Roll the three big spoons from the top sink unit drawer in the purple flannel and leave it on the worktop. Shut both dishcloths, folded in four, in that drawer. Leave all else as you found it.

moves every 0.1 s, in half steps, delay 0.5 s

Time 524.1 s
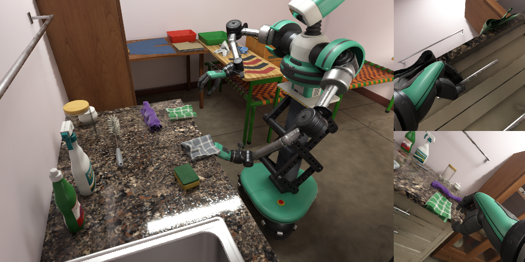C535 R505649556450585484419447474035t515522624i521572626m504572626r487573622l472575609e552595652 L500700486411546508546589496000t517461623i522444625m505451623r487450621l474448609e609640462

L547492522e517492479
L550490521
L546490519
L539492515
L539492515
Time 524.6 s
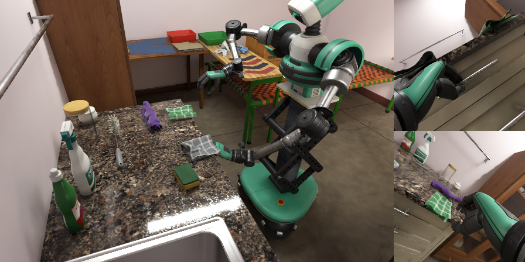C535 R504649555450585484419447474035t515522624i521572626m504572626r487573622l472575609e552595652 L501700486412546508546589496000t517460623i520442626m505450624r487450621l473448609e610640460

L543492517
L548492520
L550492521
L552492522
L554492522
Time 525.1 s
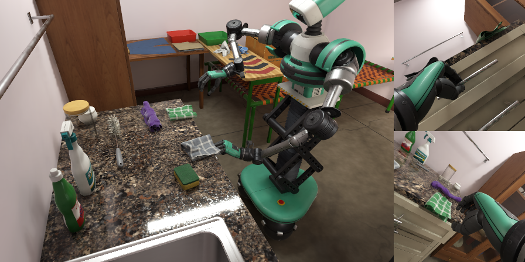C535 R505649556450585484419447474035t515522624i521572626m504572626r487573622l472575609e552595652 L512700490412546508546589495000t516460623i518444625m505451623r487450621l473449609e615639456

L555492523
L555492523e520494488
L557492524
L559492525
L559492525
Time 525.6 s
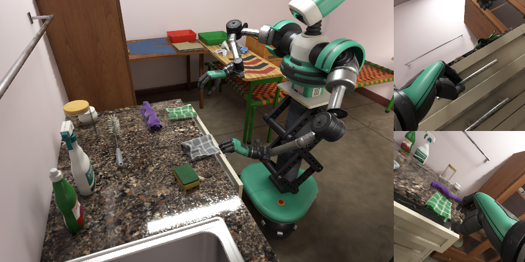C535 R505649556450585484419447474035t515522624i521572626m504572626r487573622l472575609e552595652 L523700494412546508546589495000t516460623i518444625m505451623r487450621l473449609e621639452

L559492525
L559492525
L561492526
L561492526
L558492527e518500496
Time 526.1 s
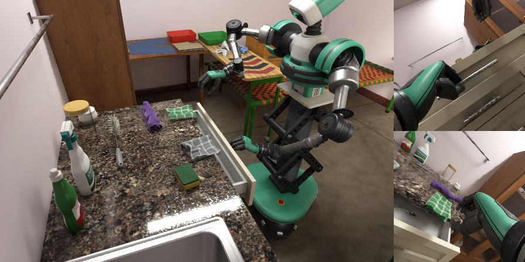C535 R505649556450585484419447474035t515522624i521572626m504572626r487573622l472575609e552595652 L537700498412546508546589495000t516460623i518444625m505451623r487450621l473449609e627638449

L558492527t504467481m500505497l499500500e515500496
L556492526
L556492526
L554492525
L553492524
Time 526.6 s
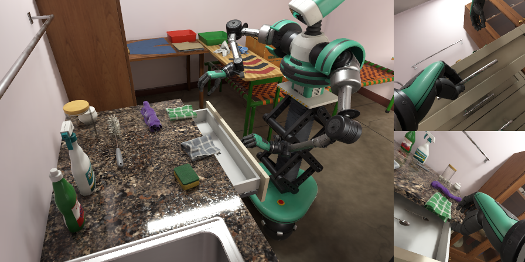C535 R505649556450585484419447474035t515522624i521572626m504572626r487573622l472575609e552595652 L551700503412546508546589495000t516460623i518444625m505451623r487450621l473449609e633639448

L553492524
L550492525
L546492523
L543492522
L541492521e506504501
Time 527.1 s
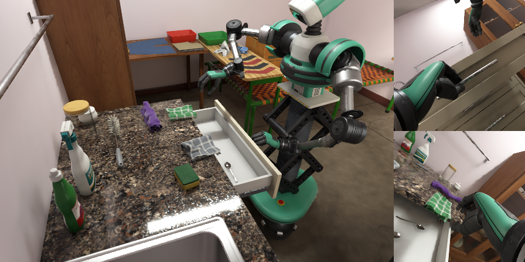C535 R505649556450585484419447474035t515522624i521572626m504572626r487573622l472575609e552595652 L564700508411546508546589495000t516460623i518444625m504451623r487450621l473448609e638640447

L540492522
L537492521
L533492519
L531492518
L527492518
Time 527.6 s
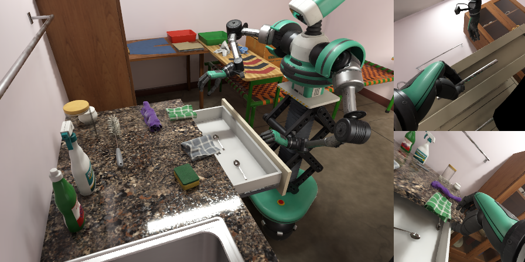C535 R505649556450585484419447474035t515522624i521572626m504572626r487573622l472575609e552595652 L574700511411546508546589495000t516460623i518444625m504451623r487450621l473448609e642641448

L523494516
L520494514
L518492513
L513492513
L510492512t504467481i502520490m500504498l499501500
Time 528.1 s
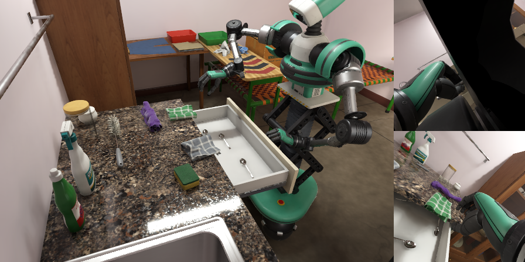C535 R505649556449585484419447474035t515522624i521572626m504572626r487573622l472575609e552595652 L582700514411546508545589495000t516460623i518444625m504451623r487450621l473448609e644642448

hold
hold
hold
L501498503500500500500
hold
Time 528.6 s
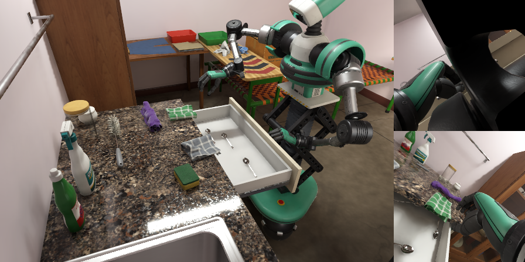C535 R505649556449585484419447474035t515522624i521572626m504572626r487573622l472575609e552595652 L585700515411546508545589495000t516460623i518444625m504451623r487450621l473448609e645642448

hold
hold
L500500500500500500500
hold
hold
Lt504470484m501505497l497502500
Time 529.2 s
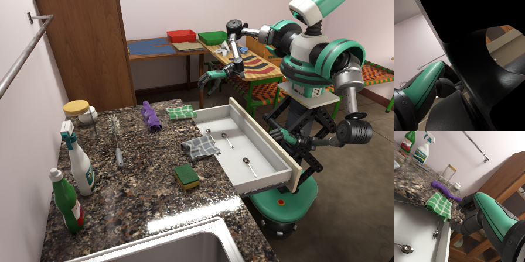C535 R505649556449585484419447474035t515522624i521572626m504572626r487573622l472575609e552595652 L585700515411546508545589495000t515459622i517444625m504451623r487450621l473448609e645643449

hold
Lt502484493i502511496m500502498l499501500
Lt500500499i499500500m499500500l500500499
Lt500501499i500499500m500499500r500499500l499499500
Lt500501500i499498500m500498501r500498500l499498500
Lt500501500i500498500m500497501r500497500l500498500
Lt500501500i499497500m500497500r500496500l501498500
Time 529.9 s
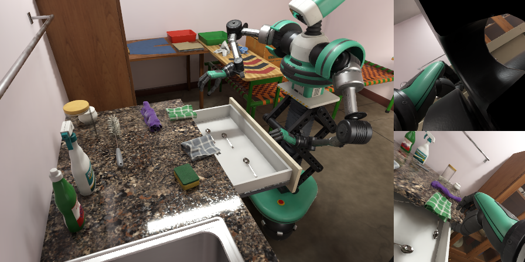C535 R505649556449585484419447474035t515522624i521572626m504572626r487573622l472575609e552595652 L585701515411546508545589495000t516457622i517444624m505452623r487450621l473449609e645643449

Lt500510501i500490500m500488501r500489500l499490500
Lt500517502i501488500m500483502r500484500l499486500
Lt500514502i503491501m500486502r500487500l499488500
Lt500507501i503497500m500491500r500491500l500491500
Li502500500m500497500l499494500
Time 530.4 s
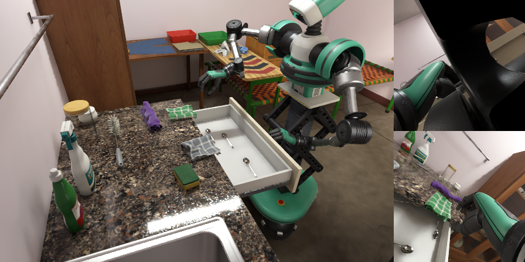C535 R505649556449585484419447474035t515522624i521572626m504572626r487573622l472575609e552595652 L585700515411546508545589495001t515461622i516442625m504449624r487448621l474447609e645643449

Li502501500
hold
hold
L528480494502502501500i501500500
L554462487504504502500
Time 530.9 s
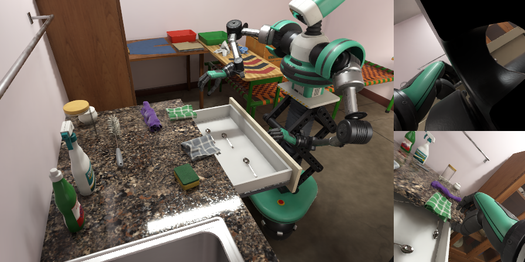C535 R505649556449585484419447474035t515522624i521572626m504572626r487573622l472575609e552595652 L585700515411546508546589495030t515476624i519431625m504432625r487431621l473432609e645643449

L550446480502500501500
L530436477500496500500t500502500i500498500m500498500r500498500l500498500
L514430476500492500500
L505428476500492500500i500498500m500498500l500498500
L496430471499490502500
L488432467501490503500t500502500i500497500m500497500r500498500l500497500
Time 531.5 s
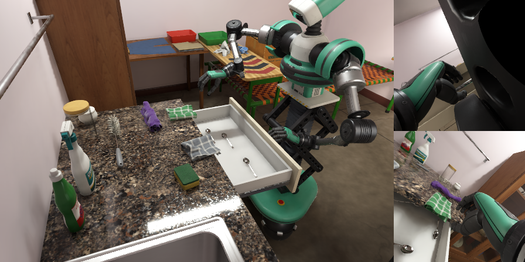C535 R505649556449585484419447474035t515522624i521572626m504572626r487573622l472575609e552595652 L591697514411545510545589496030t515476624i521431625m504431625r487430621l472429609e648639446

L477440466502488501500i500498500
R500500500t500499500i500501500m500501500r500501500l500501500 L464450464501488498500m500498500r500498500
R498510495499500502500 L451462464500488496500
R495520488498498504500 L439468465499488493500
R494524486498498504500 L435474465500488491500
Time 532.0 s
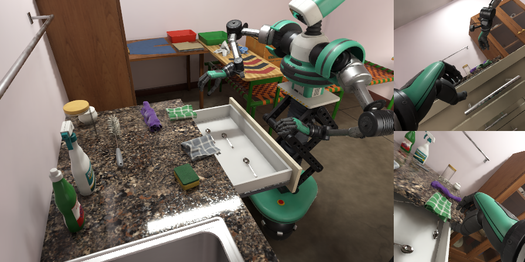C535 R505649556449585484419447474035t515522624i521572626m504572626r487573622l472575609e552595652 L595679507411546504546589498034t515477624i521429625m504429625r487428621l472427609e658626439

R495524484500498504500 L436474463502488492500
R496524487500500504500 L436476463502488492500
R496524487498498504500 L435480465500490491500
R495524488498498504500 L432490470501490489500e474496494
R496526487498498504500 L429500473503490486500
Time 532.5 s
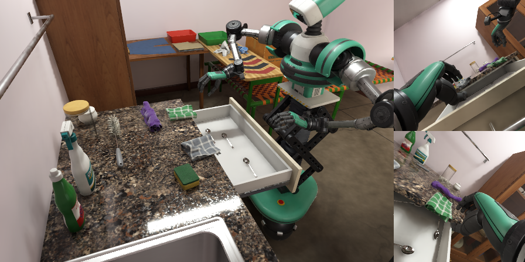C535 R505651555448584483420446474037t515521624i521573626m504573626r487574622l472575609e551596651 L584667497413549495549587504037t515479624i521427625m504427625r487426621l472424609e662615436

R494524486497500505500 L426506474503492486500
R494524486497500505500e488508479 L426508474503492486500
R494522486 L427508472503490486500
R494522486500498504500 L427508472503490486500
R491524487 L428508475503492486500
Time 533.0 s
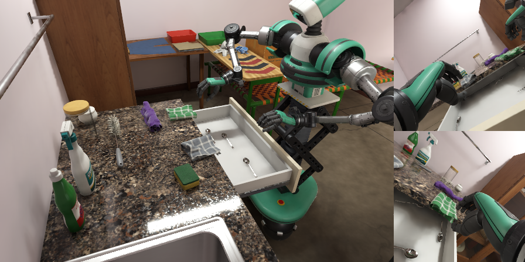C535 R503657551446582482422443474037t515521624i521573626m504573626r487574622l472575609e548600646 L569662489418555488555583509037t515479624i521427625m504427625r487426621l472424609e660612435

R488522487498500504500 L427510477504492488500
R489520486498500504500 L427514477504492488500e445510506
R489522486498500504500 L427518477504494488500e443506507
R489522486498500504500 L429518477503494490500e444506510
R491520487498500504500 L434518480503494490500
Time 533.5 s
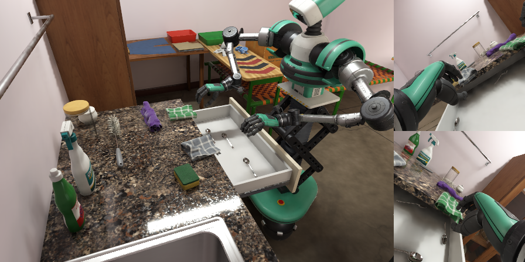C535 R502664547443580480425439474037t515521624i521573626m504573626r487574622l472575609e545603640 L547664481428567483565574517037t515479624i521427625m504427625r487426621l472424609e649615435

R495512493 L457510487501496494500
hold
R500498500
hold
hold
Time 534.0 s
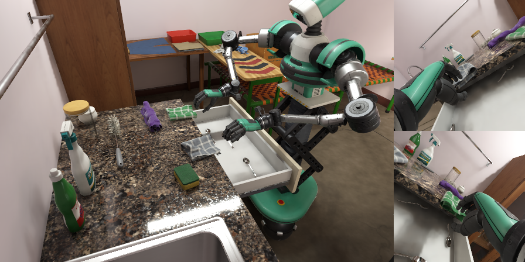C535 R499669544441578479427437475037t515521624i521573626m504573626r487574622l472575609e544608635 L530668475436574481571567523037t515479624i521427625m504427625r487426621l472424609e635617436

hold
L500502500
hold
hold
hold
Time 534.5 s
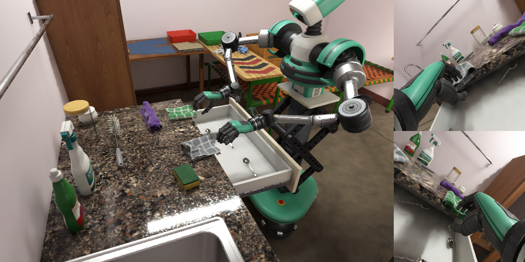C535 R498671542439577479427436475037t515521624i521573626m504573626r487574622l472575609e543609634 L523670473439577480572564525037t515479624i521427625m504427625r487426621l472424609e631618438

R500500500500500504500t500496500i500503500m500503500r500503500l500503500 L497502496498498504500t500504500i500497500m500497500r500497500l500497500
R500498500497500510500t500497500i500502500m500502500r500502500 L497504492496498507500t500503500l500498500
R498500499496500509500t500494500i500506500m500506500r500506500l500506500 L496504494496498507500t500506500i500494500m500495500r500494500l500495500
R496500498496498509500t500498500i500502500m500502500r500502500l500502500 L495502497496500507500t500502500i500498500m500498500r500498500l500498500
R496500498497498510500t500494500i500506500m500506500r500507500l501504500 L494502499497500510500t500506500i500494500m500494500r500494500l500494500
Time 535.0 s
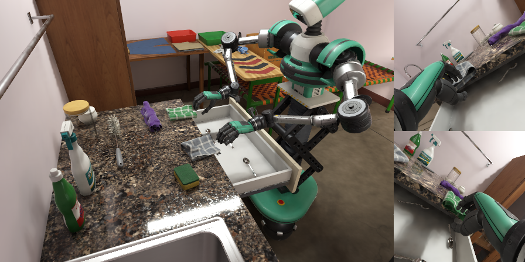C535 R498671542440577479427436475037t515521624i521573626m504573626r487574622l472575609e543609634 L523670473439577480572564525037t515479624i521427625m504427625r487426621l472424609e631618438

R495500497497500510500t500498500i500501500m500501500r500501500l500501500 L495502497497500510500t500502500i500498500m500498500r500499500l500498500
R491500496497500510500t500493500i500507500m500506500r500506500l500507500 L493500496496500509500t500507500i500493500m500493500r500493500l500493500
R489500495496500507500m500505500r501505500l500504500e497502487 L489500495496500509500
R483502494497500505500 L481502493t500505500
R475502492l500502500 L475502492
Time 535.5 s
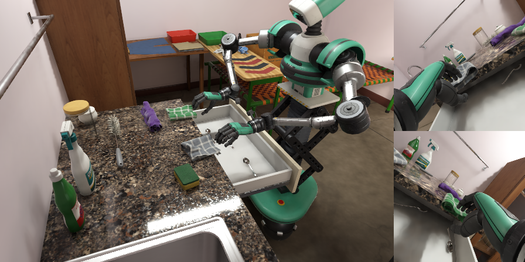C535 R497671542434572477433430476047t515516624i521578626m504578626r487578622l472580609e544610633 L521671472435572477568569524047t515484624i521422625m504422625r487421621l473420609e631619438

R471502490 L471500490
R470500489 L471500490
R473498491 L473500491
R477498493 L476498490
R487498495
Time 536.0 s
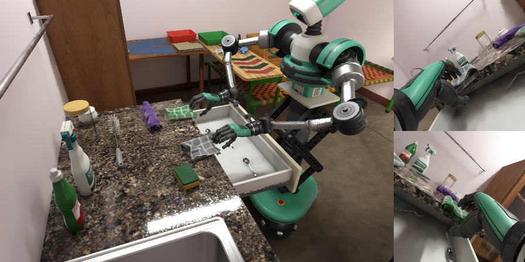C535 R493671541429566475437425478060t515509624i522585626m504585626r488585622l473586609e543612631 L518671470430567476563574522061t515491624i521415625m504415625r487414621l472412609e629622440

L496498498
hold
hold
hold
R498500499 L498500499
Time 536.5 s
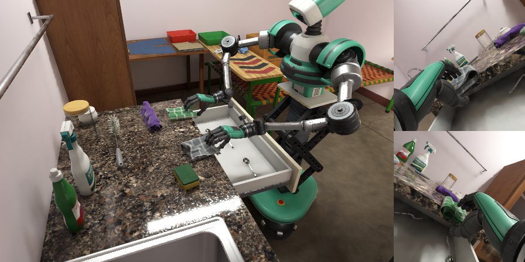C535 R487671538430566475437425478061t515509624i522585626m504585626r488586622l472588609e543612628 L511672468430567476564574522062t515492624i521415625m504415625r487414621l473412609e625622441

R494500499e496494494 L495500497
R492500498501502498500 L493500496
R490498497 L490498497501498503500
R491498496 L490498497e489496504
R493498496 L492500498500500500500
R493500496 L491498496
R495500497 L495500497
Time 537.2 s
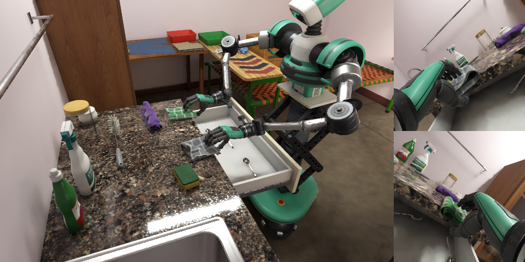C535 R485672538430567475437425478061t515509624i522585626m504585626r488586622l472588609e542612627 L510671468430567476563574522062t515492624i521415625m504415625r487414621l473412609e625623441

hold
R500498500
hold
hold
hold
